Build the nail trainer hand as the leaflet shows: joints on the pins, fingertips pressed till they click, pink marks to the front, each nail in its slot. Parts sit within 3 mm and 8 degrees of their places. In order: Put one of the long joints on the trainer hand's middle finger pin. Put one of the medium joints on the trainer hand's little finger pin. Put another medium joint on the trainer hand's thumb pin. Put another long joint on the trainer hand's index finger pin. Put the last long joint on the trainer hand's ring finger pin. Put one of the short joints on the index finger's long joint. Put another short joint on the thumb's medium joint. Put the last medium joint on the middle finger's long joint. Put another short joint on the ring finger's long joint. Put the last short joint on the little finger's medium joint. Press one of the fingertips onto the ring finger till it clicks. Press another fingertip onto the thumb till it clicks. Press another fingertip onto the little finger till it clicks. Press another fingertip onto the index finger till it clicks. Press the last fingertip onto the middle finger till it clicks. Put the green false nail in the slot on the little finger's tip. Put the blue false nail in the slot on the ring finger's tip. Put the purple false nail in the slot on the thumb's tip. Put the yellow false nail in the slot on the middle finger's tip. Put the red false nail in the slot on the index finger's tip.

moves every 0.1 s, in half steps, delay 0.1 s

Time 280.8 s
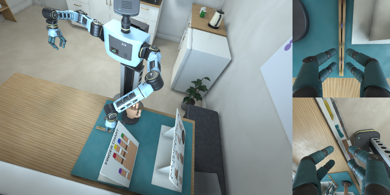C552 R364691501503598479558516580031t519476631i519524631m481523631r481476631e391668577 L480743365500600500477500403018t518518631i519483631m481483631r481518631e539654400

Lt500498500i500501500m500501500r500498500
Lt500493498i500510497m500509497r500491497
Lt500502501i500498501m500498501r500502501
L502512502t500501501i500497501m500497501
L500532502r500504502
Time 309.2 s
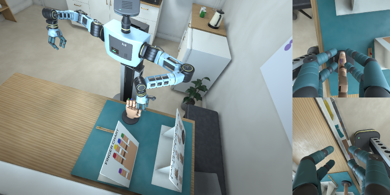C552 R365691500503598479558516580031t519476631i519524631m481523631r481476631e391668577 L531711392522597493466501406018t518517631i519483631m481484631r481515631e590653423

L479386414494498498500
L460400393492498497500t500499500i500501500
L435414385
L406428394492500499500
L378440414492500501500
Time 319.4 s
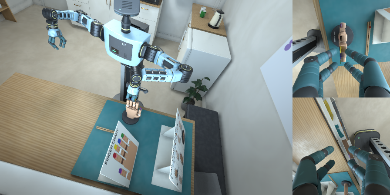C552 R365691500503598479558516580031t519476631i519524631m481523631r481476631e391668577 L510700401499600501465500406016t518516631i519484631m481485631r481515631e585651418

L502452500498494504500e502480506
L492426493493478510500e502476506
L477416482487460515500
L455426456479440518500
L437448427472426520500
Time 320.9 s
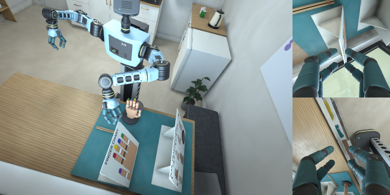C552 R364691500503598479558516580031t519476631i519524631m481523631r481476631e391668577 L486685346526580446584453472015t518516631i519484631m481485631r481516631e546637404

L499504466
L503502484
hold
hold
hold
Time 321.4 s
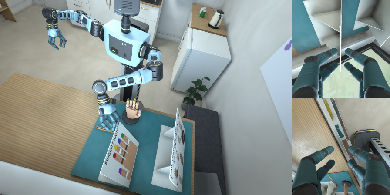C552 R365691501503598479558516580031t519476631i519524631m481523631r481476631e392668577 L485686340532576444585451482015t518516631i519484631m481485631r481516631e537638404

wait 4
L504500500
hold
hold
L509512493
L515526483
L520540471
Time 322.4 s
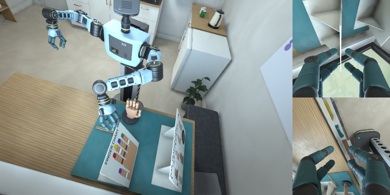C552 R364691501503598479558516580031t519476631i519524631m481523631r481476631e392668577 L485687339532576444585451482015t518516631i519484631m481485631r481516631e537639403

L523544468
L523548466
L523546468
L520542469
L518534475
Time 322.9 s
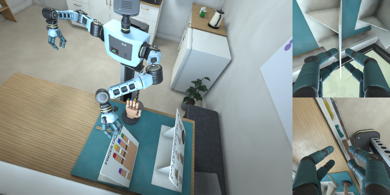C552 R364691501503598479558516580031t519476631i519524631m481523631r481476631e392668577 L489696332532576444585451482015t518516631i519484631m481485631r481516631e537644402

L513522485
hold
hold
hold
Lt500495500i500506500m500504500r500496500
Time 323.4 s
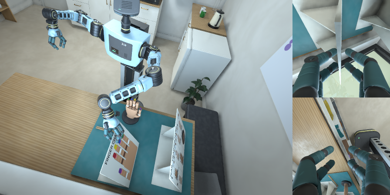C552 R364691501503598479558516580031t519476631i519524631m481523631r481476631e392668577 L491701329532576444585451482015t518516631i519484631m481485631r481516631e537646402

hold
Lt500495500m500504500r500496500
Lt500495500i500506500m500504500r500496500
Lt500495500i500506500m500504500r500496500
Lt500495499i500501499m500504500r500496500
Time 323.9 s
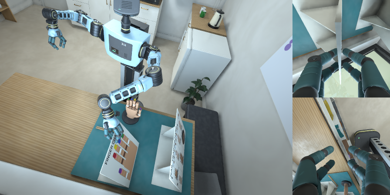C552 R364691501503598479558516580031t519476631i519524631m481523631r481476631e392668577 L491701329532576444585451482003t518509631i519490632m481489631r481511631e537646402

L504496502t500497500m500505500r500496500
L502482502500500496500t500500499i500499499m500500501r500496500
L500466500499500490500t500499499i500503499m500502499r500499500
L492462497499500490500t500488494i500520491m500518490r500484492
L483468491497500492500t500478488i500534479m500533478r500470479
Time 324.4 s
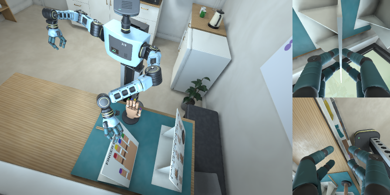C552 R365691500503598479558516580031t519476631i519524631m481523631r481476631e392668577 L491698329534575444584448482001t518507631i519490631m481491632r481508631e536645402

L469480484t500473482i500541468m500539468r500462468
L460492477i500539469
L464506479500500502500m500537470
L475518486500500506500r500463469
L488528493501500508500t500474482
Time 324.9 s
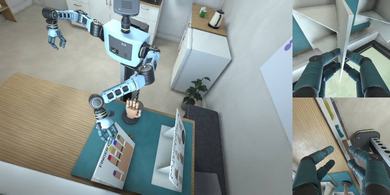C552 R364691500503598479558516580031t519476631i519524631m481523631r481476631e392668577 L484695325536574444583446482000t518505630i519493631m481494630r481506630e526646403

L500532498501500510500
L504526500
hold
hold
hold
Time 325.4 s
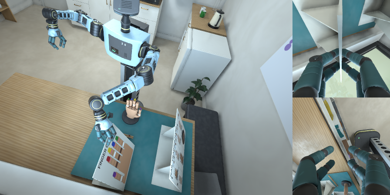C552 R364691501503598479558516580031t519476631i519524631m481523631r481476631e392668577 L483699325533576444585450482000t518505630i519493631m481493630r481506630e525649403

Lt500486493i500522487m500521488r500479488
Lt500500501i500500501m500500501r500500501
Lt500502500i500498500m500498500r500502500
Lt500504500i500496500m500496500r500504500
L506510496t500510499i500489499m500490499r500510499
Lt500518500i500482499m500482499r500518499
Lt500514500i500487500m500486500r500514500
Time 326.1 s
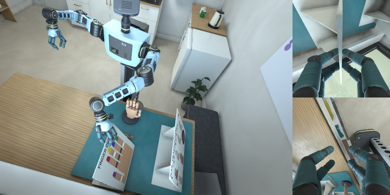C552 R365691500503598479558515580031t519476631i519524631m481523631r481476631e391668577 L483701324533577445585451482006t518510630i519489631m481489631r481510630e525649403

Lm500492500
Lt500502501r500503501
hold
L499490508
L492472521
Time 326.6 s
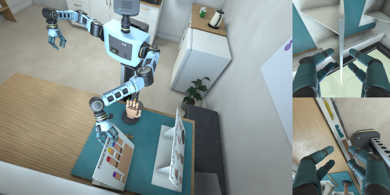C552 R364691501503598479558516580031t519476631i519524631m481523631r481476631e392668577 L483701324533576444585451482032t518525631i519476631m481476631r481524631e525649403

L483452535
L478436546m500500501e501460508
L476436548e497460510
L479442542
L486460531
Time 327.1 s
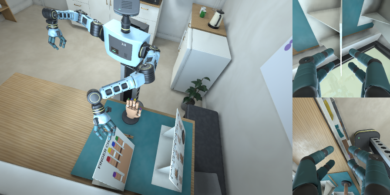C552 R364691501503598479558516580031t519476631i519524631m481523631r481476631e392668577 L479691331532576444585451482032t518524631i519476631m481476631r481524631e526643403

hold
L499490508
L502496502
hold
hold
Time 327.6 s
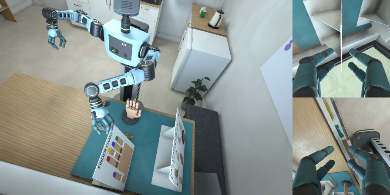C552 R364691501503598479558515580031t519476631i519524631m481523631r481476631e392667577 L477686335533576444585451482032t518524631i519476631m481476631r481524631e525640404

L515482509502506500500t500494500i500505500m500506500r500495500
L533464521508516501500
L567450537518532499500t500494500m500506500r500495500
L598454554528548496500t500495500i500505500m500505500r500495500
L620480561537562493500t500499500i500501500m500502500r500499500
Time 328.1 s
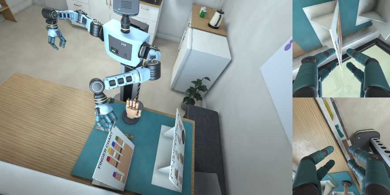C552 R364691501503598479558515580031t519476631i519524631m481523631r481476631e392667577 L483681338527580445582452469022t518518631i519480631m481482631r481520631e534637404

L625512564541572489500t500494498i500508498m500509497r500491497
L616556557543578483500t500499500i500503500m500501500r500497500
L600590552544582479500t500495498i500506498m500507497r500493498
L581616542542584473500t500501501i500499501m500498501r500501501
L565632537541584469500e547544512
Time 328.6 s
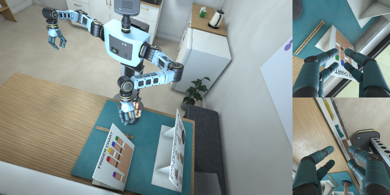C552 R365691501503598479558516580031t519476631i519524631m481523631r481476631e391667577 L506689350510591461547461421011t518513630i519486630m481488630r481513630e566641408

L548640530535580467500e518534501
L536644523529576466500
L525648518523570468500
L517648511516560469500m500499500
L511636509510542479500
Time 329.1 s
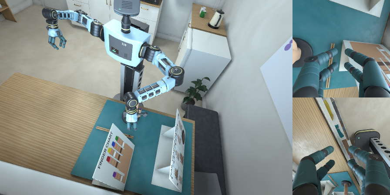C552 R365691501503598479558516580031t519476631i519524631m481523631r481476631e391668577 L515719356515596476487477403014t518515631i519485631m481485631r481515631e571649409

L508618507
L506592506
L504566504
L502538504
hold
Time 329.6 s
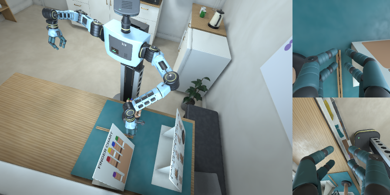C552 R365691501503598479558516580031t519476631i519524631m481523631r481476631e391668577 L516741357519595476472482406014t518515631i519484631m481484631r481515631e566657406

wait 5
L500498500
hold
hold
hold
L500520502
L500542504e481512492
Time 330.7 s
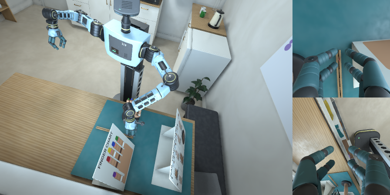C552 R365691501503598479558516580031t519476631i519524631m481523631r481476631e391668577 L516742357519595476473482406014t518515631i519484631m481484631r481515631e565657405

L500554504e481512492
L500550502
L502534502
hold
hold
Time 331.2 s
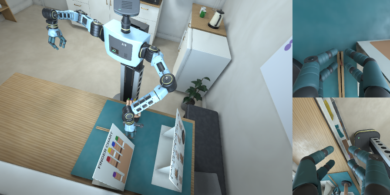C552 R364691500503598479558516580031t519476631i519524631m481523631r481476631e391668577 L515751357519595476473482406014t518515631i519484631m481484631r481515631e562660404

hold
hold
Lt500494500i500505500m500505500r500496500
hold
Lt500494500i500505500m500505500r500495500
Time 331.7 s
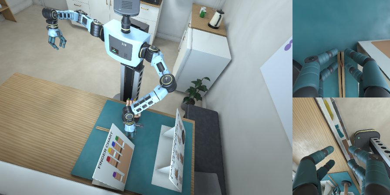C552 R365691501503598479558516580031t519476631i519524631m481523631r481476631e391668577 L515752357519595476473482406010t518513631i519486631m481486631r481514631e562660404

Lt500494500i500505500m500505500r500495500
Lt500495500i500505500m500505500r500495500
Li500505500m500505500r500495500
L502498500i500505500m500505500r500495500
L502484500t500496498i500504498m500504498r500496498
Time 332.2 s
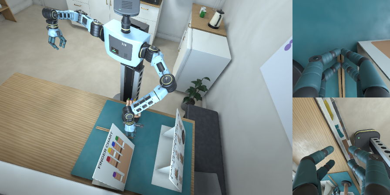C552 R365691501503598479558516580031t519476631i519524631m481523631r481476631e391668577 L515752357519595476473482406000t518506632i519492632m481492632r481508631e562660404

L502468502i500504497m500505497r500496497
L509450511500500502500i500504497r500496497
L520438522502500504500
L537420539506502506500m500504498
L548404552509502511500
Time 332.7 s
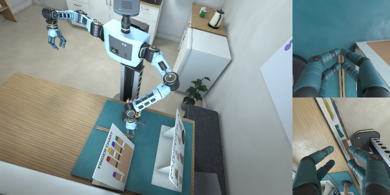C552 R364691500503598479558515580031t519476631i519524631m481523631r481476631e391668577 L517743359517596476473481406000t518505631i519492631m481493631r481508631e566658406

L559392563513504511500
L563388569515506511500
L565384571516506505500
L563384571516506499500
L557386573515506493500i500504498
